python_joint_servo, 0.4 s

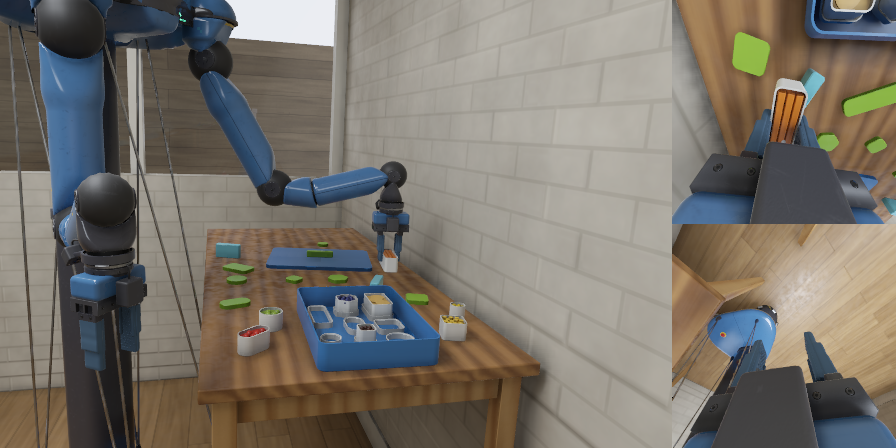R joints 36 -5 119 0 -113 -36, 330 -399 107, 1 0 -100, 0 -100 0, 56. L joints 19 22 83 0 -105 -86, 544 375 104, 1 0 -100, -92 -40 -1, 35. Torso joints 788. Base. Camera 862 -929 434, -34 92 -18, 94 35 4
right.servo_j([0.637, -0.093, 2.075, 0.006, -1.978, -0.636])
right.gripper.move(0.056)
left.servo_j([0.331, 0.391, 1.444, 0.000, -1.829, -1.493])
left.gripper.move(0.035)
torso.move(0.788)
base.move(0.000, 0.000, 0.000)

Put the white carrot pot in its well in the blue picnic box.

right.servo_j([0.638, -0.093, 2.075, 0.007, -1.978, -0.636])
left.servo_j([0.153, 0.253, 1.650, 0.002, -1.902, -1.265])
left.gripper.move(0.000)
